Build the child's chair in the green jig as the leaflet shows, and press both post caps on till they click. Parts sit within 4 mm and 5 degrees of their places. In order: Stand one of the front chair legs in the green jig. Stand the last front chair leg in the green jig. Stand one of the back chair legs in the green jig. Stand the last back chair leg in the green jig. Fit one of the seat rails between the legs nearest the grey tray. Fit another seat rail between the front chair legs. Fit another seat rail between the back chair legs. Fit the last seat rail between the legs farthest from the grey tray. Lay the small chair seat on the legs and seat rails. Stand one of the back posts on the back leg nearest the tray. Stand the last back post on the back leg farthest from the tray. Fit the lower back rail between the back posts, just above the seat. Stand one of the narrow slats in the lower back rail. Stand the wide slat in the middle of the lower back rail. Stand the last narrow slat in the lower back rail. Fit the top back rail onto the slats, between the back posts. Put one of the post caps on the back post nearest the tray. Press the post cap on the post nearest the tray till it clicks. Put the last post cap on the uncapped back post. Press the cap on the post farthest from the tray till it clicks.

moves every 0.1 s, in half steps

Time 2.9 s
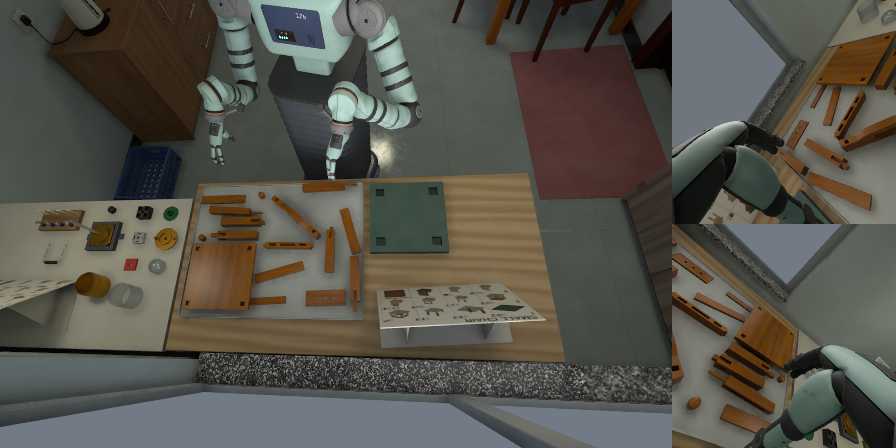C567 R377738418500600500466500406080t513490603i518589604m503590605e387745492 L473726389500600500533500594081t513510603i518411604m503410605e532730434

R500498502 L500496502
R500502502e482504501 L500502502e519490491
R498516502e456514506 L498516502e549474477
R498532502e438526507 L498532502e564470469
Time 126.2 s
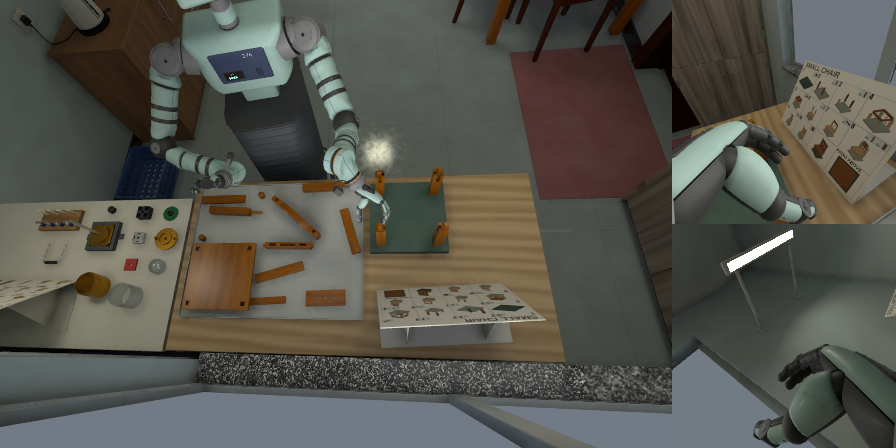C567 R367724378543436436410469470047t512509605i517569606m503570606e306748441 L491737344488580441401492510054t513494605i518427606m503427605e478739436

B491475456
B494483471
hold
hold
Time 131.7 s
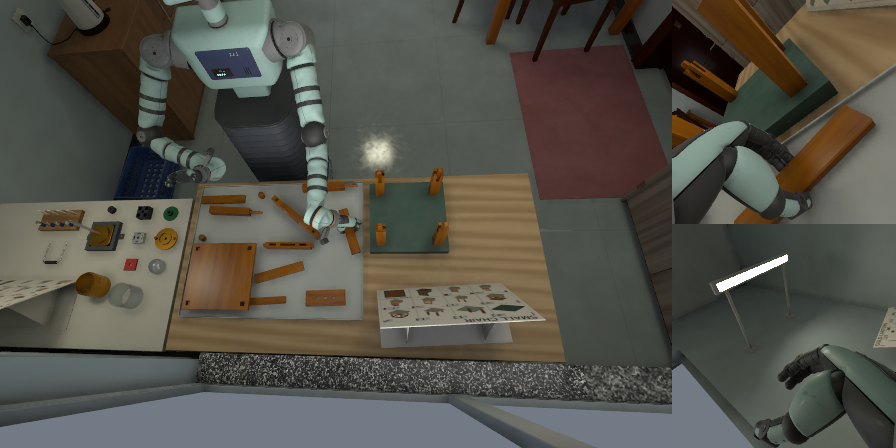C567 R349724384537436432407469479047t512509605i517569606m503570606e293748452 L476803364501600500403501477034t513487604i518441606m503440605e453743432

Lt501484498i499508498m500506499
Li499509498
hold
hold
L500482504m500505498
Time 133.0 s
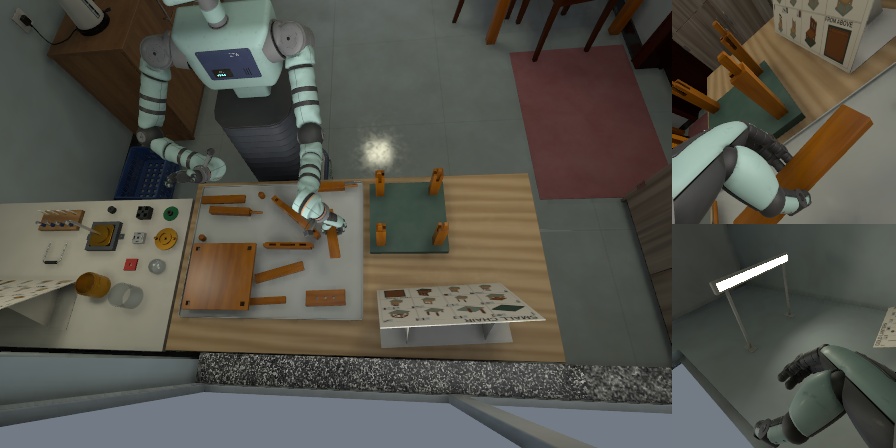C567 R349724384537436432407469479047t512509605i517569606m503570606e293748452 L460774351471595489405471494031t513485604i517441606m503441605e449740429

L426420479493522539500
L424420493497522540500
L425420505503522541500
L425422519509522541500
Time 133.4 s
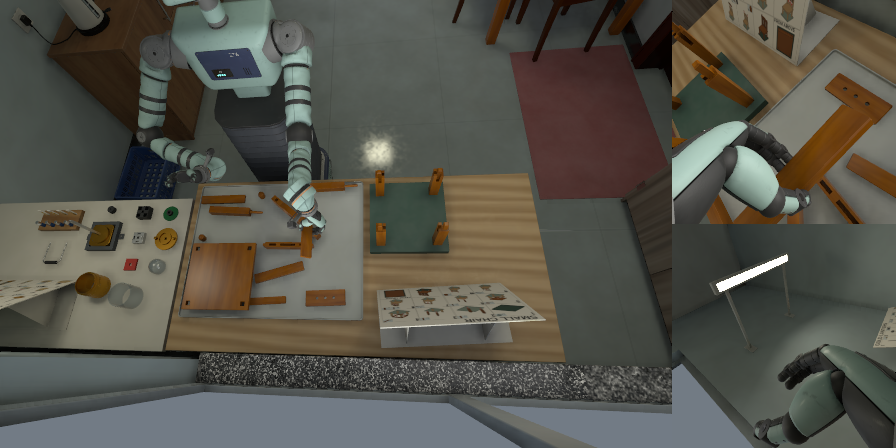C567 R349724384537436432407469479047t512509605i517569606m503570606e293748452 L443756349442581494418443509031t513485604i517441606m503441605e440732424

L430424530511520542500
L445432536514518536500e419426484
L459444541519514528500t500487498e415402488
L462452548523512525500e429394491
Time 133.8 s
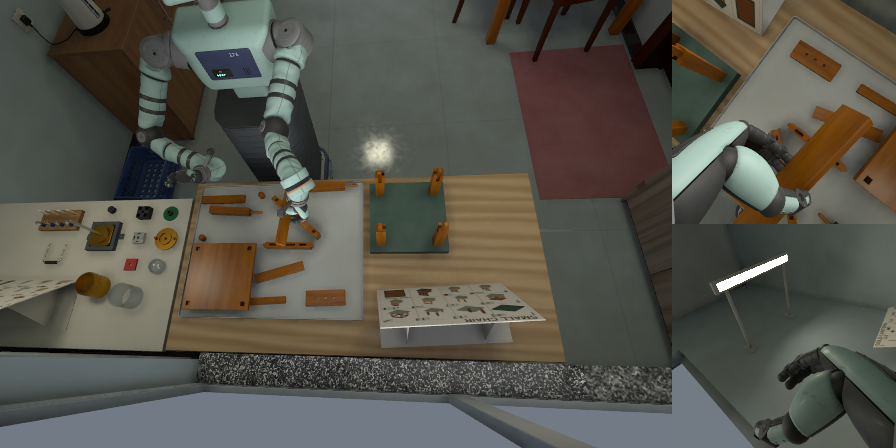C567 R349724384537436432407469479047t512509605i517569606m503570606e293748452 L430741356422562509439421512031t513485605i517441606m503441605e422716421

L468454550523510523500e452398494
L476460546522508519500e472410497
L486468535518506514500e488432501
L493480523513504508500e498460500
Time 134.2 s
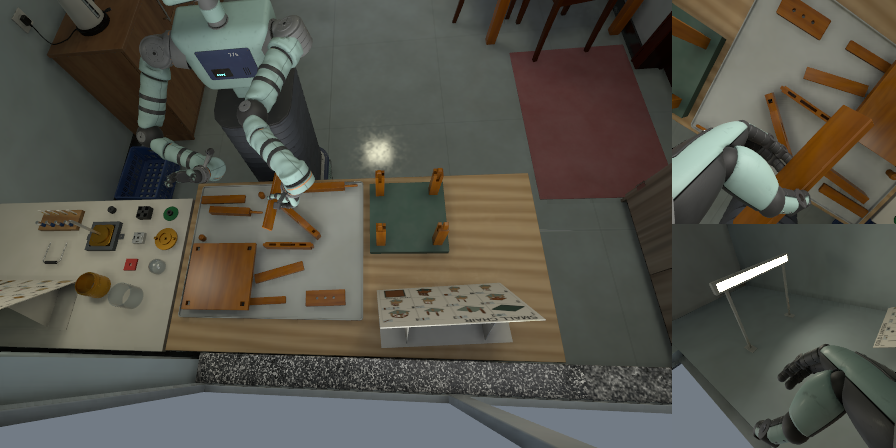C567 R348724384537436432407469479047t512509605i517569606m503570606e293748452 L424733366414546522453412502031t512485605i517441606m503441605e413697421

L499488512
L500494504502502500500
hold
L502498502
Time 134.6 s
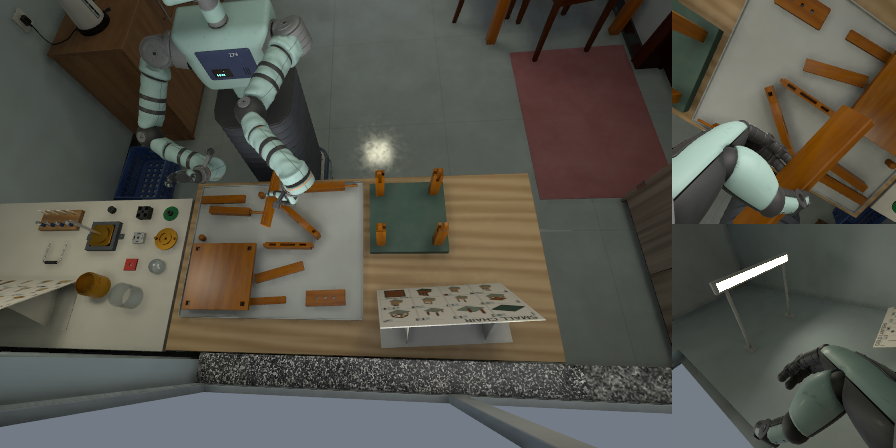C567 R348724384537436432407469479047t512509605i517569606m503570606e293748452 L423732367414544525455411500031t512485605i517441606m503441605e413695421

B500502502
B502509508
B505521518
B508534529
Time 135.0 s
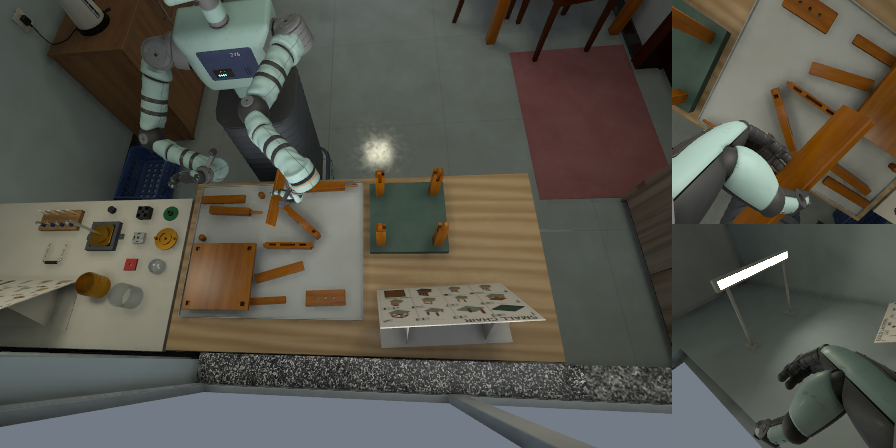C567 R354724382538436434408469476047t512509605i517569606m503570606e299748448 L429731367414545522454411499031t512485605i517441606m503441605e421695421

B509545539
B510552545
B511558550
B512560552
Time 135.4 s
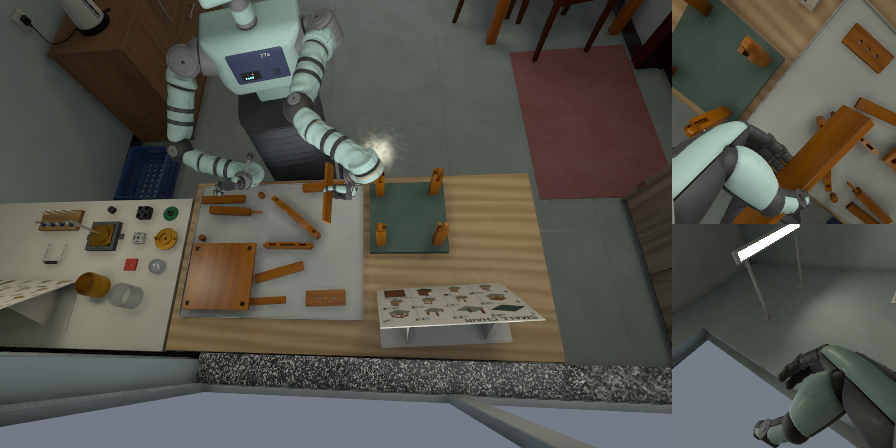C567 R397724373548437439412469464047t512509605i517569606m503570606e330748432 L473732369411544511455411493031t512485605i517441606m503441605e454695421

B512559551
B511556549
B509549543
B508541535
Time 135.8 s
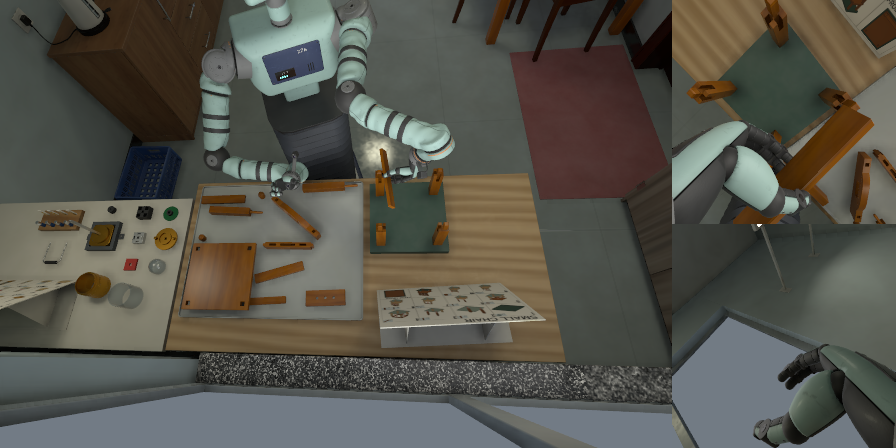C567 R441724371556437447419469451047t512509605i517569606m503570606e366748419 L517732378410544497457411486031t512485605i517441606m503441605e490695427

B507530526
B504517515
hold
hold
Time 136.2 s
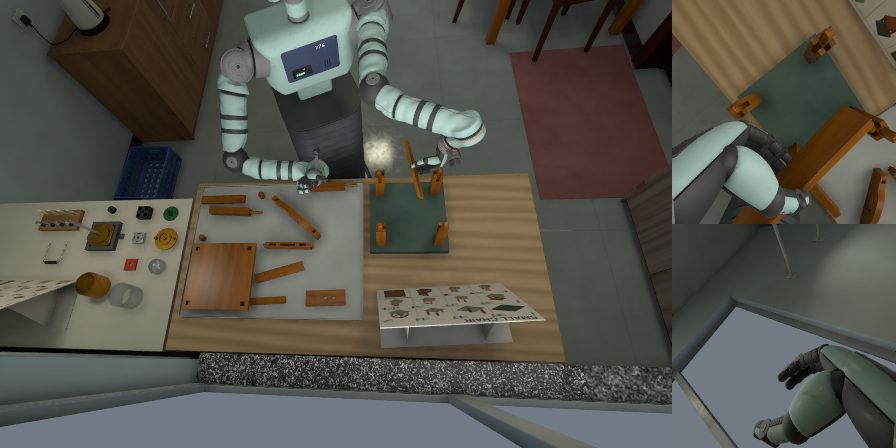C567 R457724372559437450421468447047t512509605i517569606m503570606e379748416 L533732383410544493458411484031t512485605i517441606m503441605e502695430

hold
hold
hold
hold
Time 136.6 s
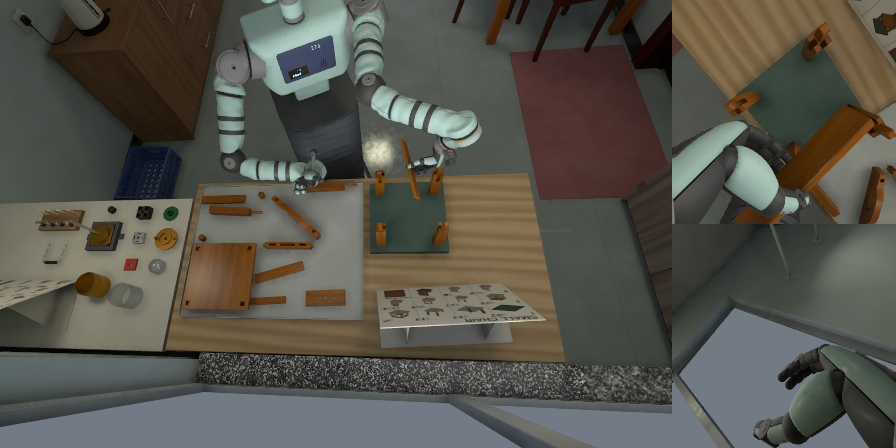C567 R455724372559436450421469447047t512509605i517569606m503570606e379748416 L531732383411544493457411484031t512485605i517441606m503441605e503695430

hold
hold
hold
hold
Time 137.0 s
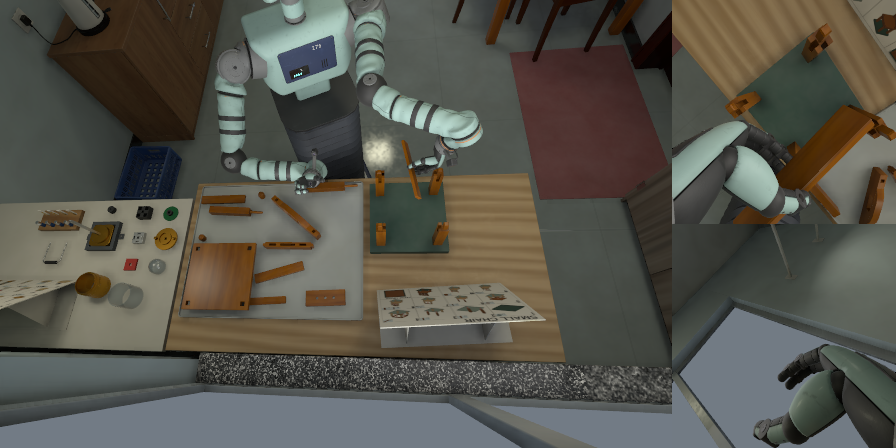C567 R455724372559436450421469447047t512509605i517569606m503570606e379748416 L531732383411544493457411484031t512485605i517441606m503441605e503695430

L491488500497502505500
L482478495496504512500
L464478490496506521500
L446486483491510529500e505466503
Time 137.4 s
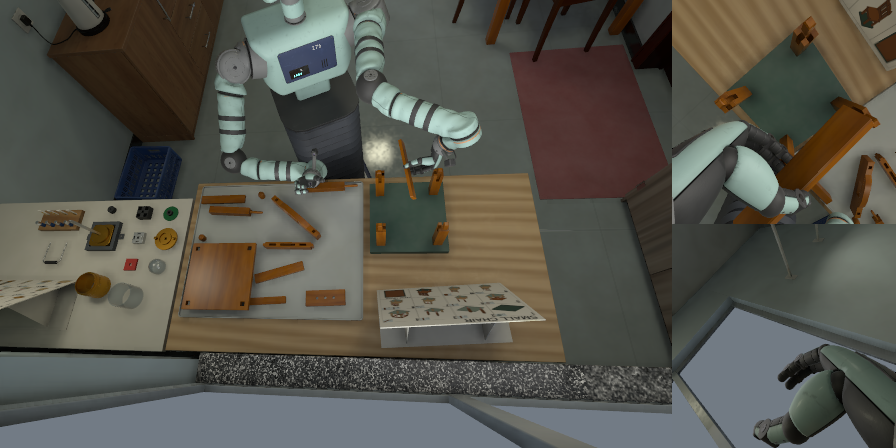C567 R455724372559436450421469447047t512509605i517569606m503570606e379748416 L526729381407536495465407487031t512485605i517441606m503441605e502691430

L432512478488514536500e514486498
L429542476489514539500e519516499
L439562479490510536500e523536499
L454568485492508528500t499487498e528546499
